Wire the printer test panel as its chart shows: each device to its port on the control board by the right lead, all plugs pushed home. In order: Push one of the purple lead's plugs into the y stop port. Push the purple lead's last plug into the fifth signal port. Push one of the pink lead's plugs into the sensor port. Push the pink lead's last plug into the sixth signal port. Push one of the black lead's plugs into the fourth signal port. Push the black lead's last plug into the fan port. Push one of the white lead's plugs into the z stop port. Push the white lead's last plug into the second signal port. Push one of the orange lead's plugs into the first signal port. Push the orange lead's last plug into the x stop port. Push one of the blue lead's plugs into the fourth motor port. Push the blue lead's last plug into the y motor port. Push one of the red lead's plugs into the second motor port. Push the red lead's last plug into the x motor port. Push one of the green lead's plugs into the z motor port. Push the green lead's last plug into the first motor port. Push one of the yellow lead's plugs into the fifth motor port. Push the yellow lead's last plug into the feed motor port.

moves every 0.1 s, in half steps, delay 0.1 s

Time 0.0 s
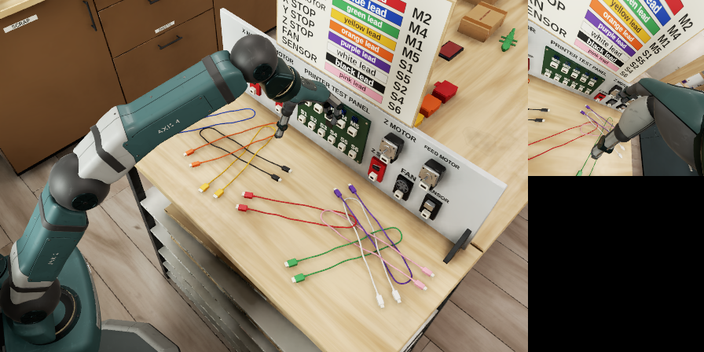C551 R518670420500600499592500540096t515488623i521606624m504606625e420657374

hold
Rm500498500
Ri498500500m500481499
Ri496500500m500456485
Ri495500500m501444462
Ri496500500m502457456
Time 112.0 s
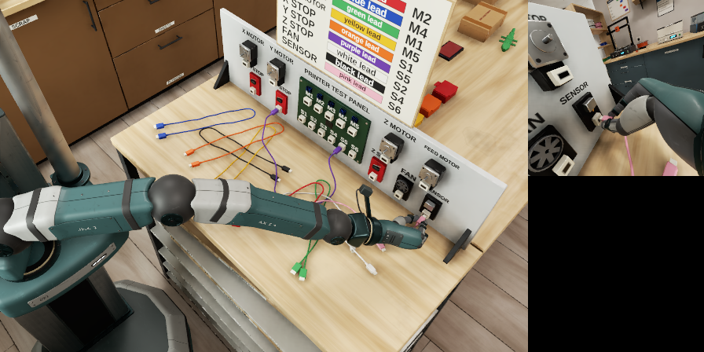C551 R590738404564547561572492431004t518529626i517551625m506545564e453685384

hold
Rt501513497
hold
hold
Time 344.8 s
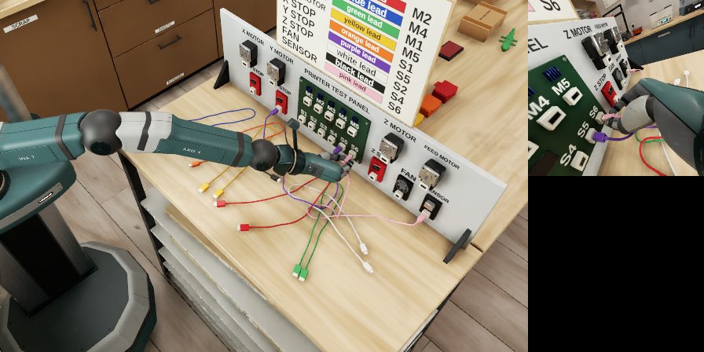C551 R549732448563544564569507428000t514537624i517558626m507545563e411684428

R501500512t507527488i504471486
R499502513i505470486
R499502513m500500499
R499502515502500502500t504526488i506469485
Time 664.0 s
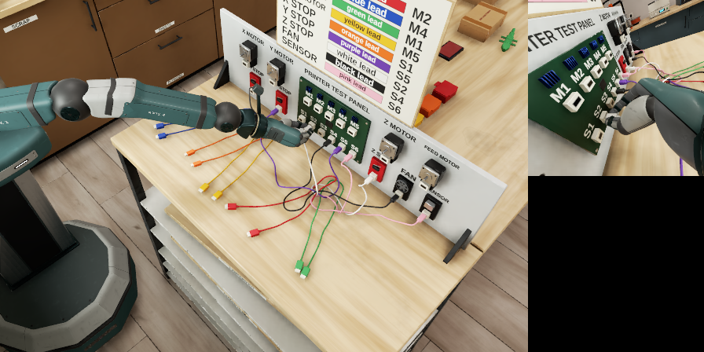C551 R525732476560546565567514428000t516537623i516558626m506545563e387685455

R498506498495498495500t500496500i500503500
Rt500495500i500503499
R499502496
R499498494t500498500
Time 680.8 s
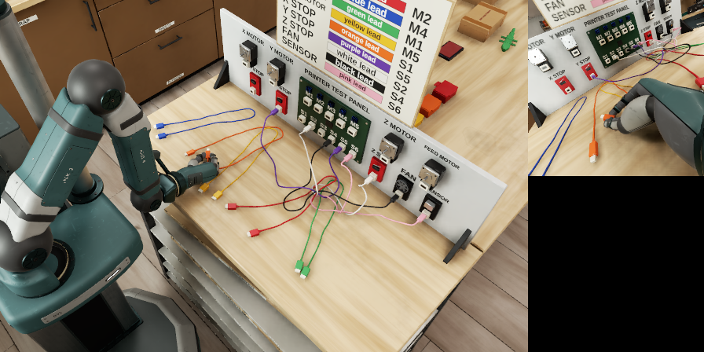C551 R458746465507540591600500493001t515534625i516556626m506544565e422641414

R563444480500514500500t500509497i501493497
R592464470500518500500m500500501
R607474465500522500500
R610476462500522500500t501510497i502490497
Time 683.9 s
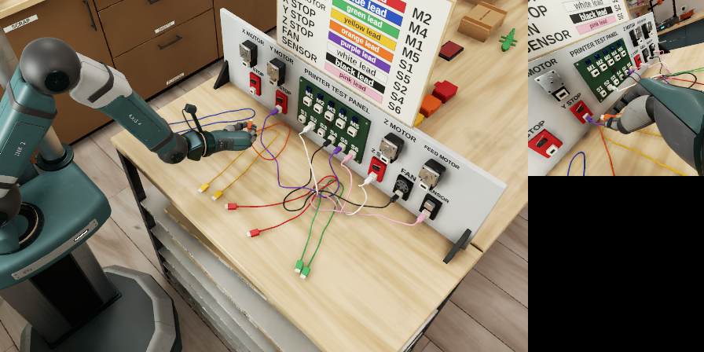C551 R484728477534540585593501462002t515534625i516557627m507545565e403633419

R502500498500500500500 B438500503
B446500503
R502500498 B454500502
B465500502
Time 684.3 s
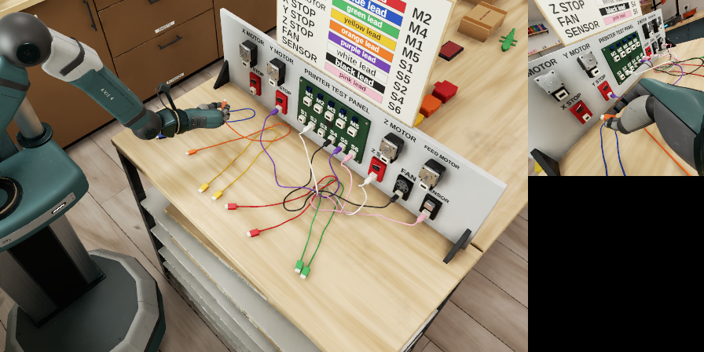C551 R468728494534540585593501463002t515534625i516557627m507545565e385633438

B477500501
B490500500
hold
hold
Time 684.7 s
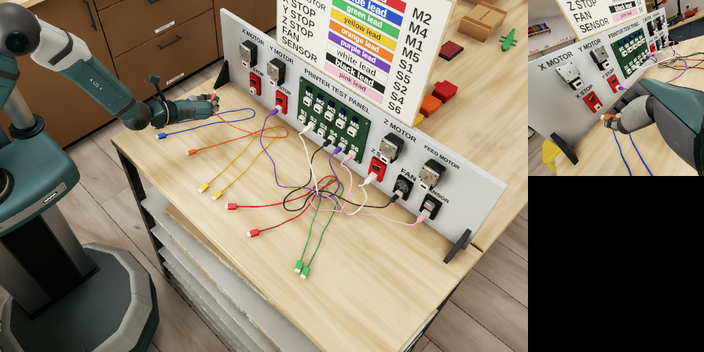C551 R460728502534540585593501463002t515534625i516557627m507545565e378633446

hold
hold
R513500485500504500500
R530498467500508500500
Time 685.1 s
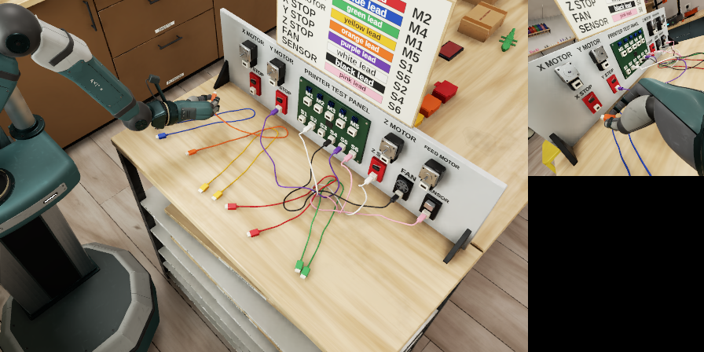C551 R460728502534540585593501463002t515534625i516557627m507545565e378633446

R547498445500512500500
R562498427500518500500
R575498414500520498500
R580496409500520498500t501508498m500500501
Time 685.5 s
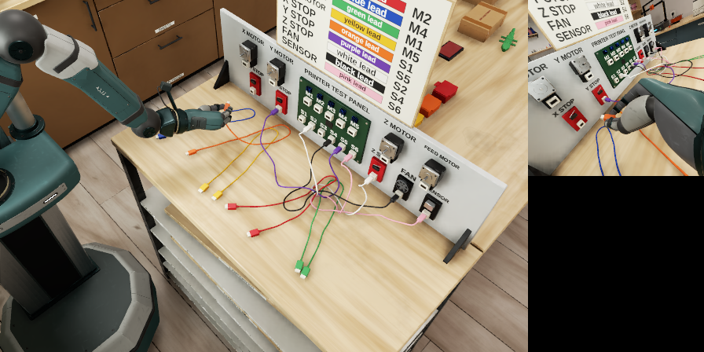C551 R470728492541540582589501455002t515534625i516557627m507545565e381634442

R582496406500520500500t501509497i502490496
R582496406500520500500t501511497i502489496m500500499
R584498404500520498500t501512497i502488496
R583498402500520498500t501514496i502487496m500500498
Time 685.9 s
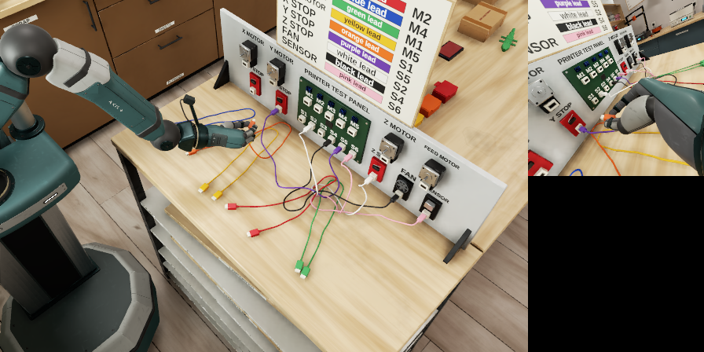C551 R487727474552540576582501443002t515534625i516556626m507545566e387637435

R578496407500518500500t501515495i502486495m500500498
R570496415500516500500t502515495
R553498433500512498500
R537498453500508498500
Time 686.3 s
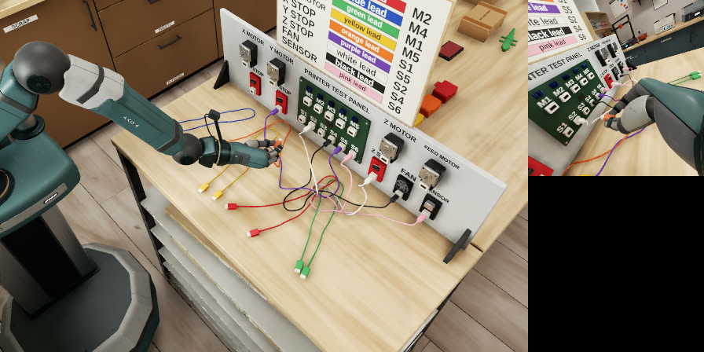C551 R506726454562539568574501432001t515535625i516556626m507545563e393642429

R519498473
Rt501511497i502489496
Rt500508498i501492497
Rm500500501
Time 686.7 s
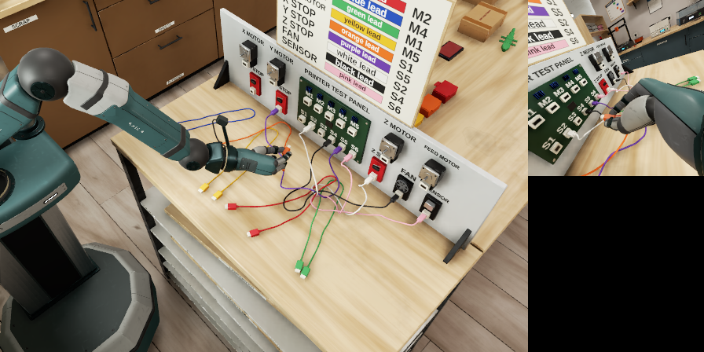C551 R510726450564539566572500431001t515535625i516556626m507545563e395644427

R500500500500500500500m500500502
Rt501509498
hold
R498500502
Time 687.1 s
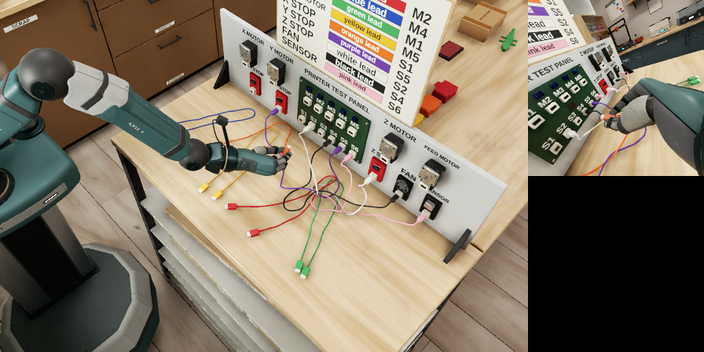C551 R510726450564539566572500431002t515534625i516556626m507545565e395644427

hold
hold
hold
R500498498 B496500501
B486500500
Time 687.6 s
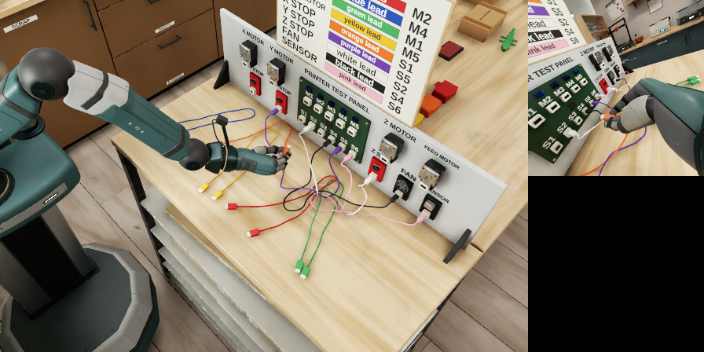C551 R509726450564539566572500431002t515534625i516556626m507545565e395644427

B472500500
R497498503 B458500499
B447500499
B441500499
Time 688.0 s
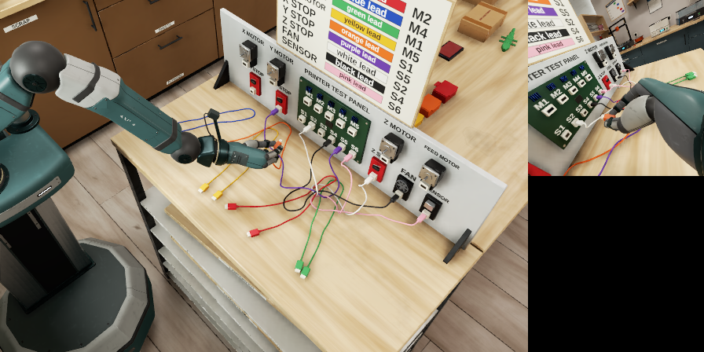C551 R502726457564539566572500431002t515534625i516556626m507545565e388644434

B440500499
B442500499
B448500498
B458500499
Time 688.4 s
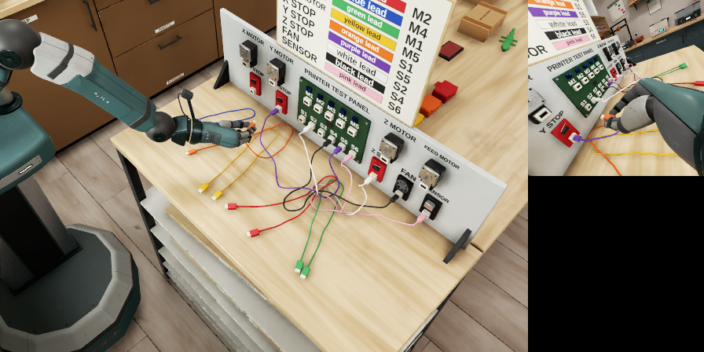C551 R487726472564539566572500430002t515534625i516556626m507545565e371644452

B472500499
B487500500
hold
hold
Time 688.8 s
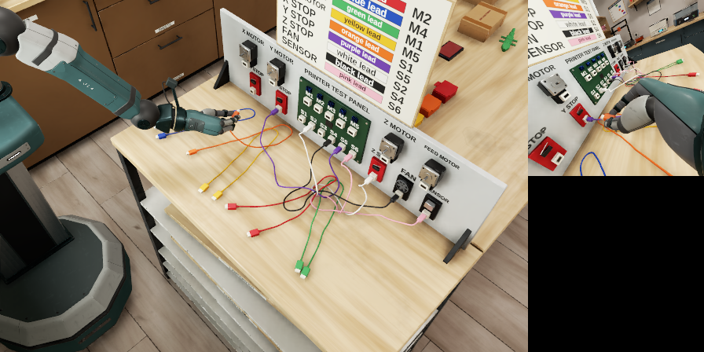C551 R476726483564539566571500430002t515534625i516556626m507545565e361644461

hold
hold
R515500493
R534502486500502502500
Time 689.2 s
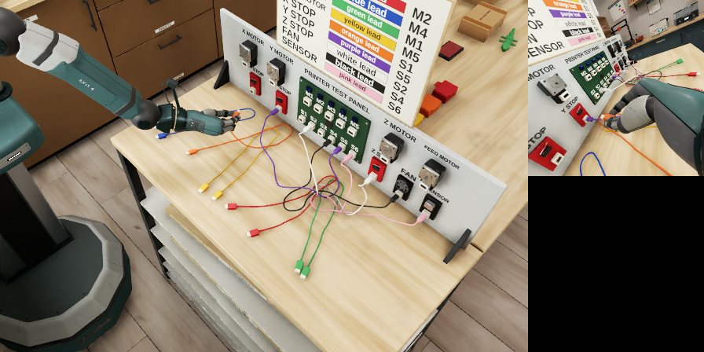C551 R476726483564539566572500430002t515534625i516556626m507545565e362644461

R555506478501504506500
R573506470501506506500
R588508462501506506500t501510497m500499501
R594508461501506506500t501511497i502490497
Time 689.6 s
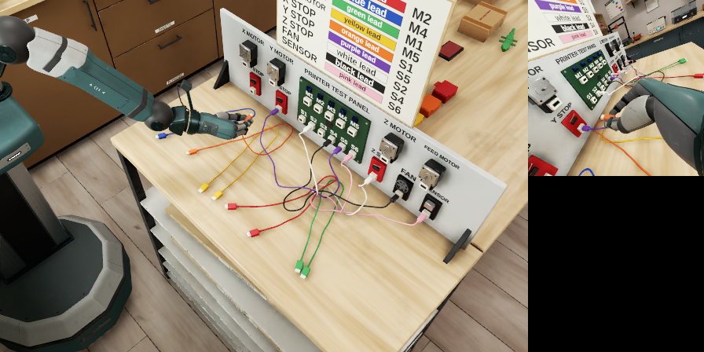C551 R484727480565540565570502429002t515534625i516556626m507545565e366650459

R593510467501506506500t501512496m500500499
R587512475501504506500t501513496i502488496m500501498
R571518495t501514495i502486495
R552520513500498500500t501514495i502485494m500500498
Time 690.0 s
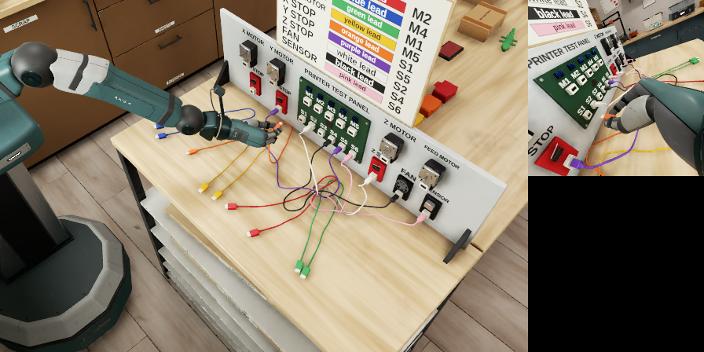C551 R506730474565543562567506426001t515535625i516557626m507545565e375665457

R535514521i502485495m500500499
R524506517500498500500
R518502515500498500500t501513496i502488496
R515500513t501512497i502489496
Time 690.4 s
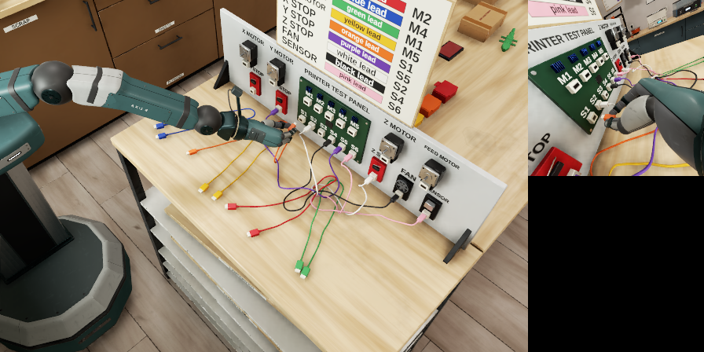C551 R515733478564544563568507427001t515535625i516556626m507545563e379677459

R510500508t501508498i501492498
Rm500500501
Rm500500502
hold
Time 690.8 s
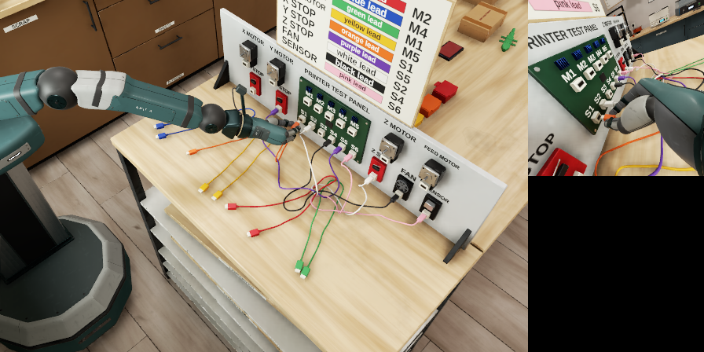C551 R517733479563544564568507427002t515534625i516557626m507545563e380681460

hold
R500496502
hold
R501496504500500500500
R503498503
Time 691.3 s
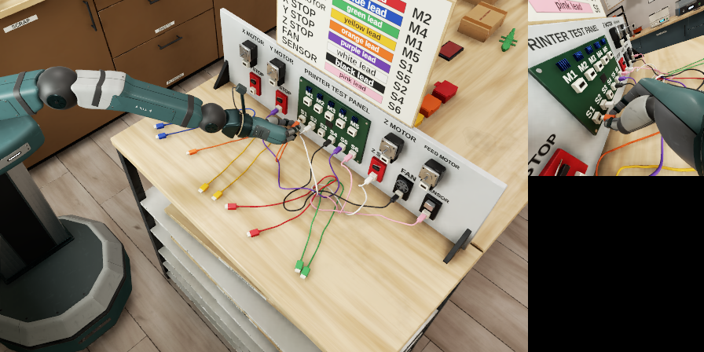C551 R517733480564544564568506427002t515534625i516557627m507545565e380681460

hold
R502500502
R502500502
hold
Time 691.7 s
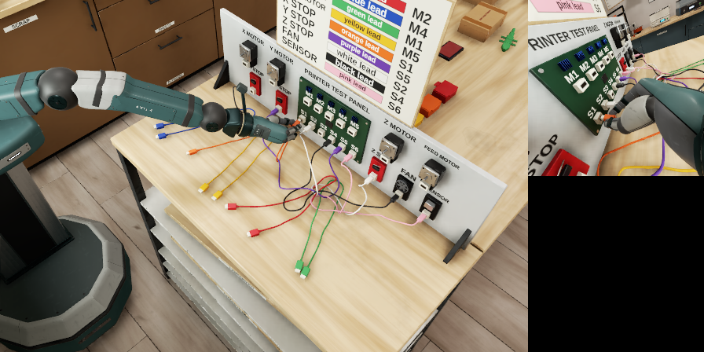C551 R517732480563544564569507428002t515534625i516557627m507545565e380682460

hold
R500500500
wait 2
R500500502
R502500502
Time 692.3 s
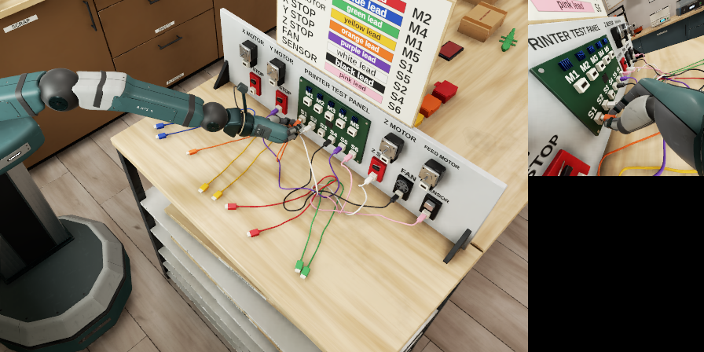C551 R518732480563544564569507428002t515534625i516557627m507545565e380683460

R502500502500500500500
Rt501509498i502491497m500499501
Rt502510497i502490496m500499500
Rt502512497i502489496m500500499
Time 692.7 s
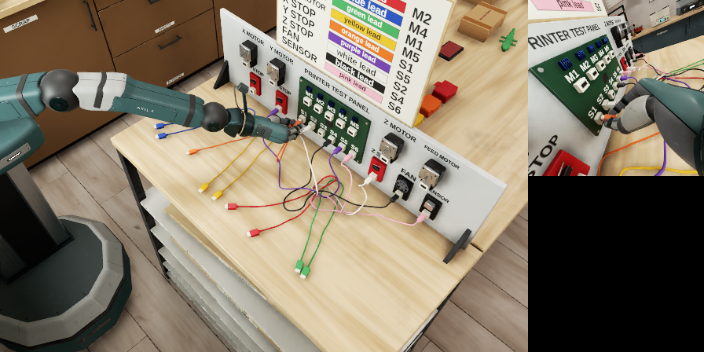C551 R518733480563544564569507428002t515534625i516556627m507545565e380683460

Rt502513496i502488496m500501498
Rt502514495i502487495
R500500500t502515495i502486494
R498500498498500498500m500500499
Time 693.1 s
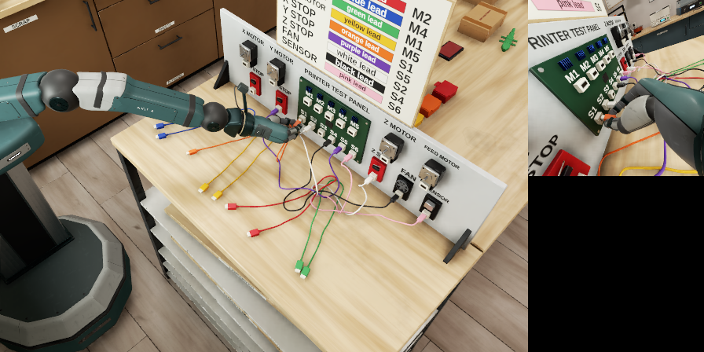C551 R518732480563544564569507428001t515535625i516556626m507545564e380683460

R495500495497500497500t502513496i502488496
R497502495t501510498i501491498
Rt501508498i501492498m500500501
R502504500m500499502
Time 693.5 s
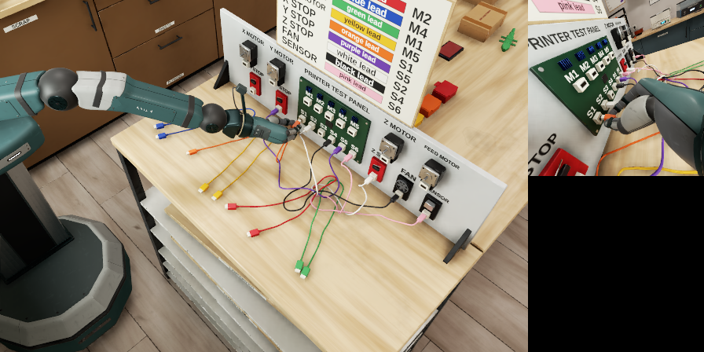C551 R517733480564543564569505428001t515535625i516556626m507545563e380682460

R502502502
hold
R500498502
R500498502
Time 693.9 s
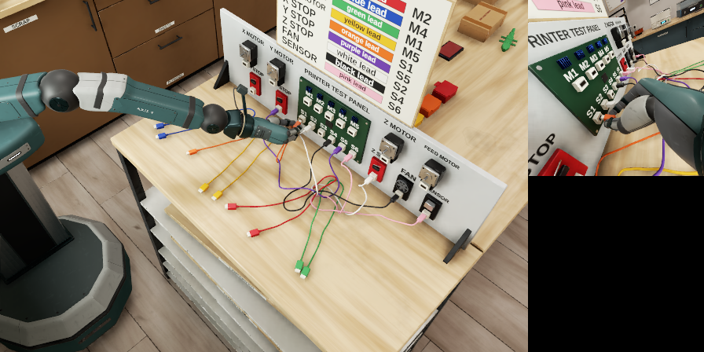C551 R518733480564543564569505428002t515534625i516556626m507544565e380683460

hold
R500500502
hold
hold
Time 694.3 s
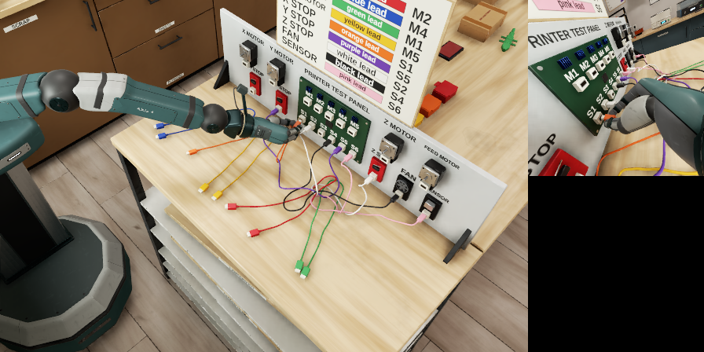C551 R518733480564543564569505428001t515534625i516556626m507544565e380683460

R500498500500500500500t502510497
R500498502i502491497
R500498502
R500498502
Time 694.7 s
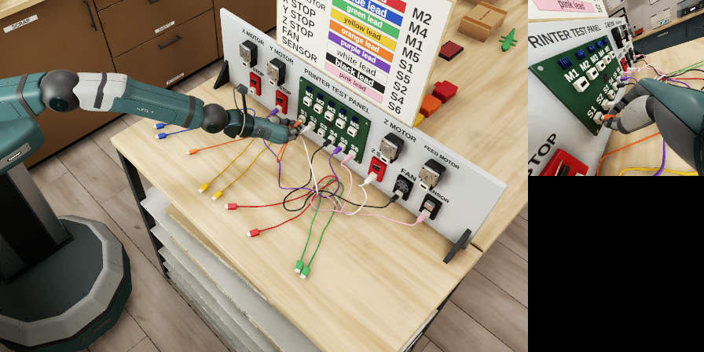C551 R518733480564543564569505428001t515534625i516557626m507544565e380683460

R500496502500500502500t502511497i502489496m500501499
R501496504t502512497i502487496
R501496504502500502500t502514496i502486495m500501498
R503498505502500502500t502515495i501484494
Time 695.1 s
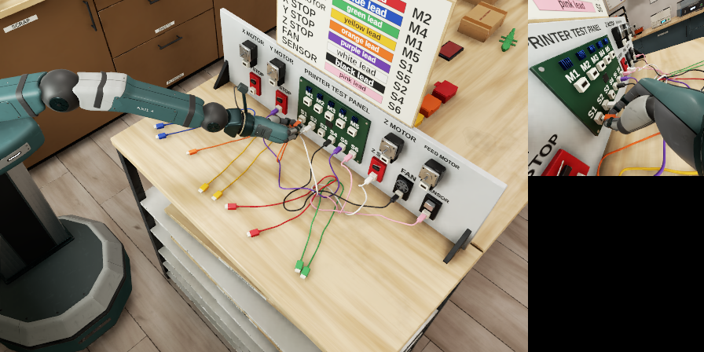C551 R518733480563544564569506428001t515535625i517557626m507545565e380683460

R504496507502500502500t503516495i502483493
R504498507502500502500t504517494i503483493
R504498507505500503500
R506498509
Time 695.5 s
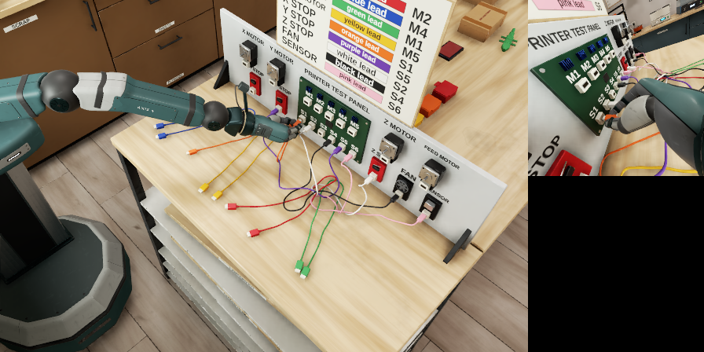C551 R518732481563544564569508428001t514535625i516556626m507545563e380684460

hold
R504498507
hold
hold
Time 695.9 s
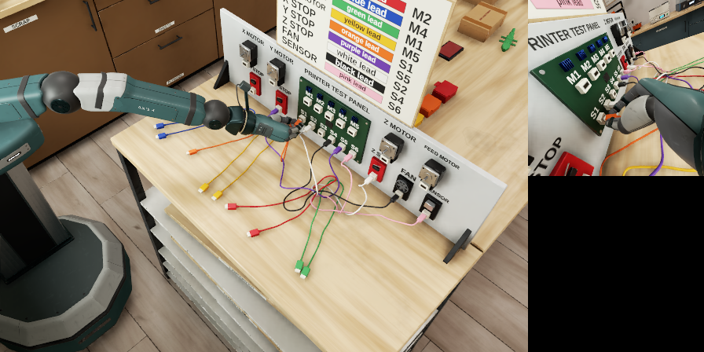C551 R519732481563544565568510427000t513536624i517557626m507545563e380685460

R502500510507502505500t506518494i503478491
R501500512510504510500t507528488i505469485
R501500514508502507500t508531486i506467482
R503502514
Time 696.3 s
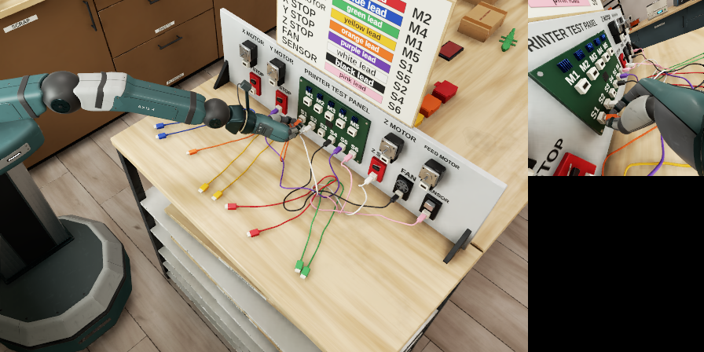C551 R518732482562543565567513427000t513536624i516557626m507545563e380685461

R505500513497498497500i507467483
R507498513492494493500
R505496515490494492500
R504496520
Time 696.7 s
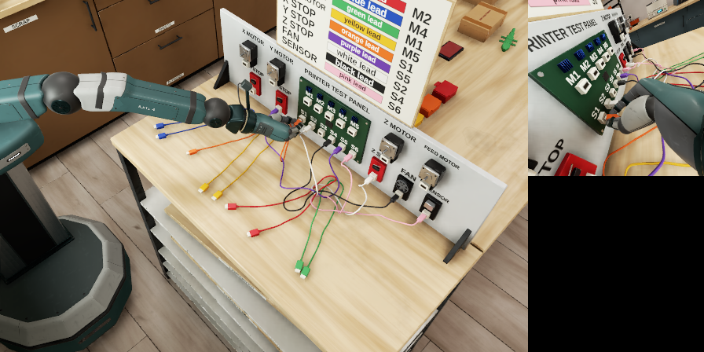C551 R519732482562544565567513427000t512537624i516557626m507545563e381686461

R504498520502498500500
R502502520507502505500
R501506516510504508500t506530486
R503506514512504510500
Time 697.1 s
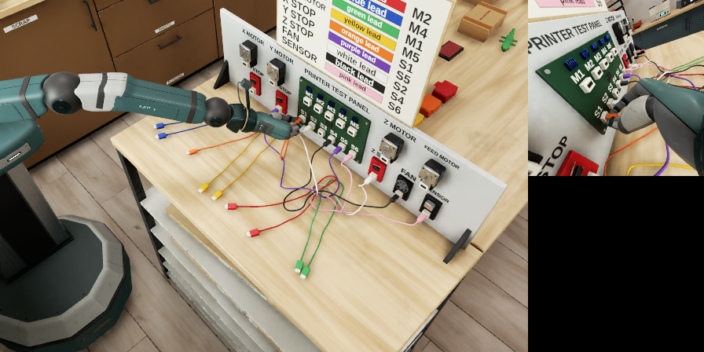C551 R519732483562543565568512428000t513538624i516558626m507545563e381686461

R505504513
R505502511
R503502512498498498500
R501504514495496495500
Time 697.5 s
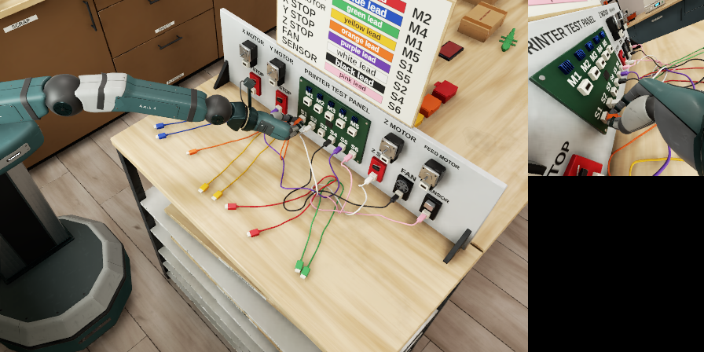C551 R519731483562543566565519427000t511538624i516558626m507545563e381687461

R501504514495496497500
hold
hold
R500504508497498497500t505523490i505474488
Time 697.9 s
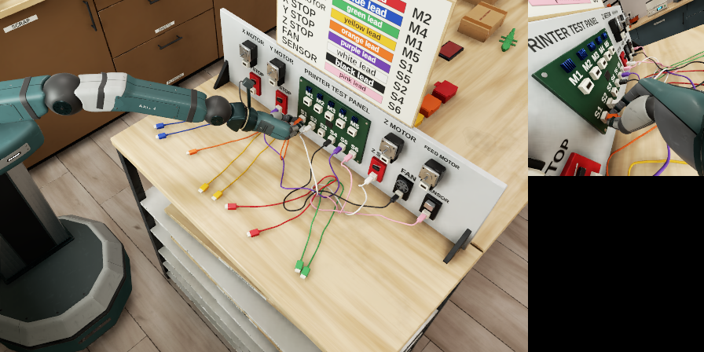C551 R519732483562543566567516427000t512538624i516558626m507545563e381687461

R499504504495498495500t502508497i502491497
R498504500495498495500t500499500i500501500
R498504498495498495500t499497500i499503500
R498504498t499495500i499504500
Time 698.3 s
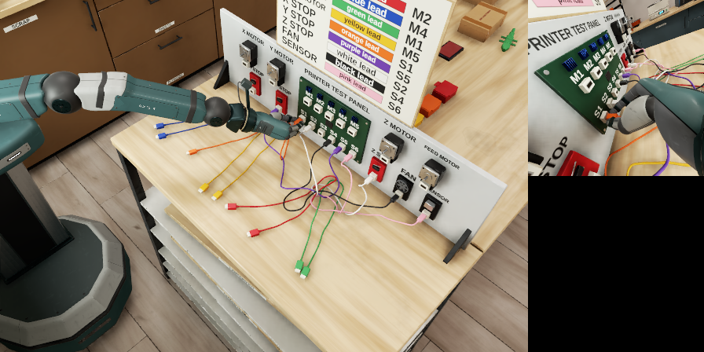C551 R519732483562543565568512427000t513537624i516559627m507545563e380685461

Rt501493500i499505499m500498503
R499500496t502495500i500504498m500499503
R499500496t503498500i500501499m499499507
Rm499500504
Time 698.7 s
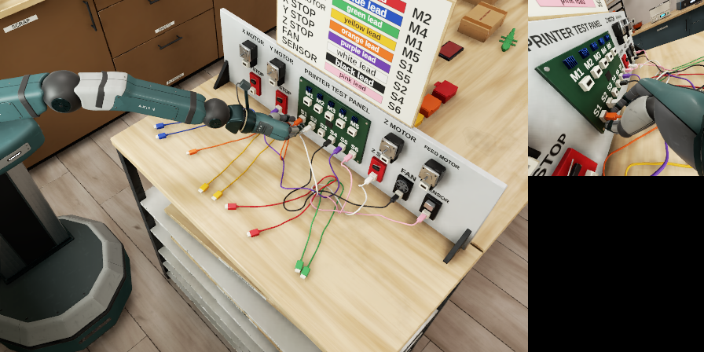C551 R519732483562543565568510428008t513531624i515563626m507544565e380685461

hold
Rm500499505
R500500502m500499506
R498498500m500499506
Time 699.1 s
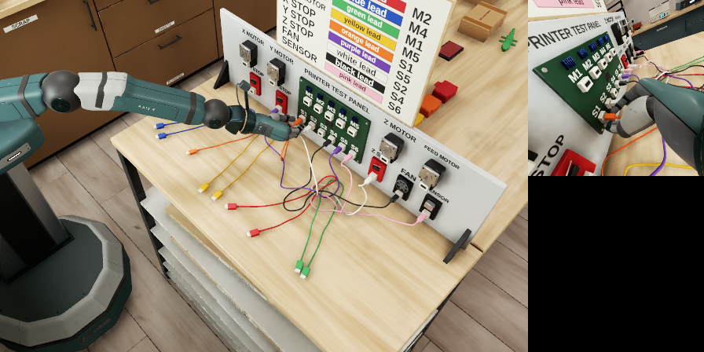C551 R518732482562543565568510428007t515531624i515562625m506543570e380685461

R490490494m500501505
R482478485500502500500t500496500i499505500m500502504
R473468479i500504500m500502502
R462464476498502500500i500503500m500500499
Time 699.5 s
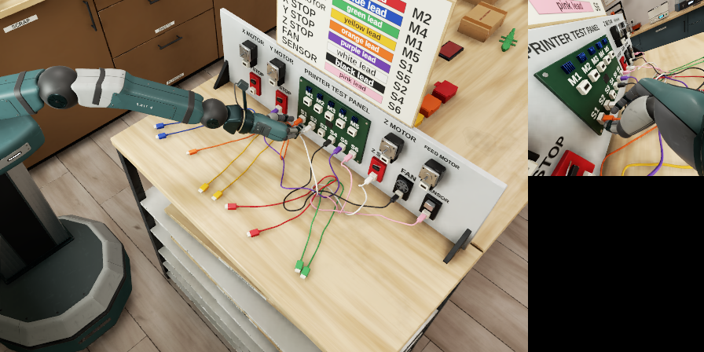C551 R517730481563543564568510427009t515530624i515564625m506543577e379679460

R442460476490498500500
R424458482480494500500m500500498
R411462497462482502500m500500498
R404474513446472504500
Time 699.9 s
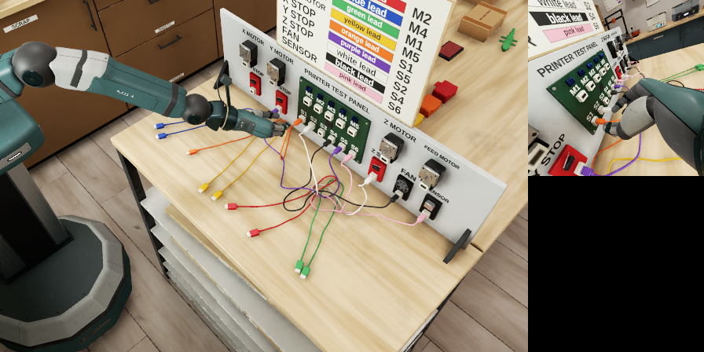C551 R505722475563547562568505427013t515527624i515567625m506543576e373660458

R403486523437466503500
R404496527435464504500
R404508531435462502500
R407516533437460501500
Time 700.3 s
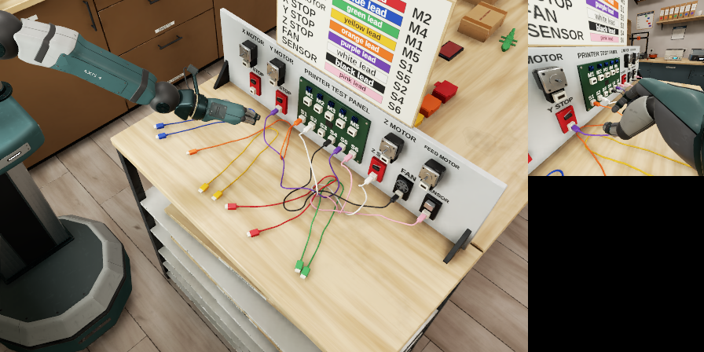C551 R487720477552568551580481444014t515527624i515567625m506544574e360642458

R407516533437460501500
R407514533436458499500
R407510534436456499500
R407508534438456499500
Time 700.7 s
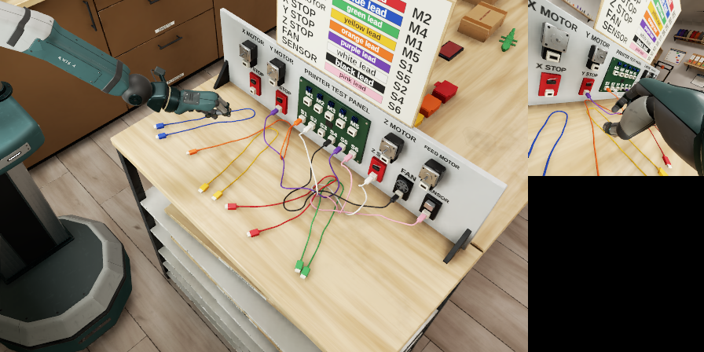C551 R465723482541588525591461487014t515527624i515567625m506544574e350633460

R407508533438454497500
R405508533438452495500
R405508533440452495500
R404508531440450495500
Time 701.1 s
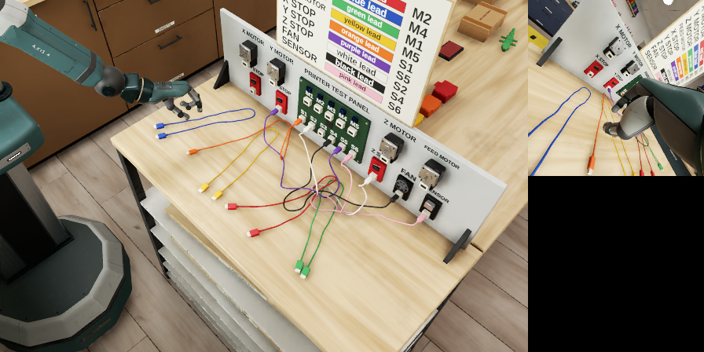C551 R445725486541591497586462534014t515527624i515567625m506544574e339625462

R406510531439450493500
R408512530441448492500
R416512528447452491500
R427512524455458491500
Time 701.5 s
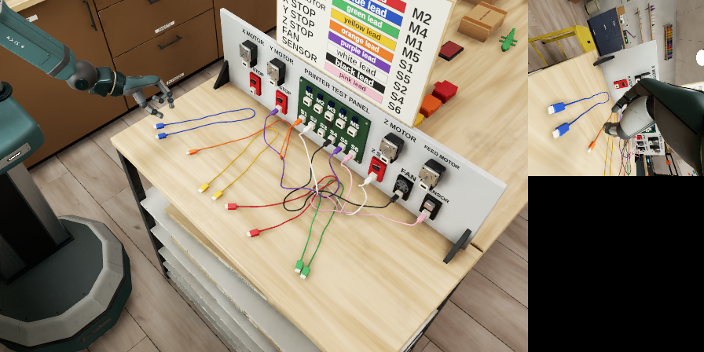C551 R428726490550583477568478570014t515527624i515567625m506544574e328620463

R447510518468468493500
R466506512479478496500
R483504508487488499500
hold
